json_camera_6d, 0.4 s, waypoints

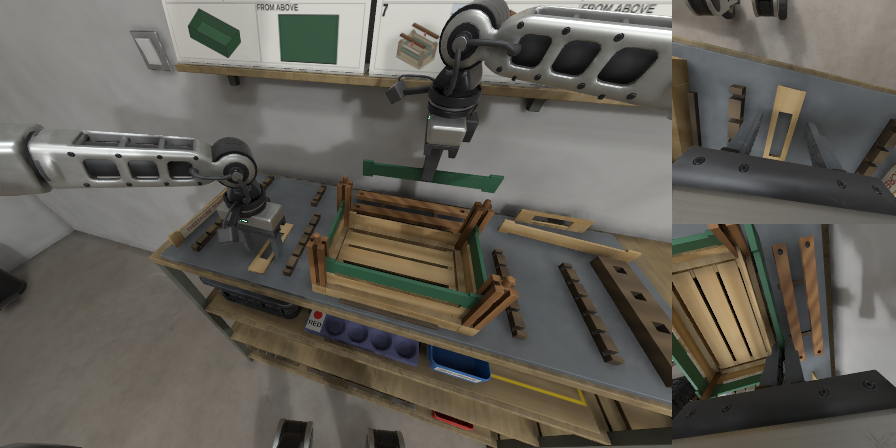R 178 -101 434, 6 61 79, 28 -77 57, 5. L -159 53 493, 0 71 70, -96 -21 21, 60. Base. Camera 425, 0 -71 -70
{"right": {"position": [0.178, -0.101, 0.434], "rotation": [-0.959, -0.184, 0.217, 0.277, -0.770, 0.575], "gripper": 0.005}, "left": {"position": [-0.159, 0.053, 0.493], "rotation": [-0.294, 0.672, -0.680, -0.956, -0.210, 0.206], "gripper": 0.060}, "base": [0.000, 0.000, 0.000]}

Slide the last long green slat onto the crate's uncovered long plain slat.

{"right": {"position": [0.149, -0.094, 0.413], "rotation": [-0.958, -0.189, 0.216, 0.286, -0.673, 0.682], "gripper": 0.000}, "left": {"position": [-0.159, 0.053, 0.493], "rotation": [-0.294, 0.672, -0.680, -0.956, -0.210, 0.206], "gripper": 0.060}, "base": [0.000, 0.000, 0.000]}
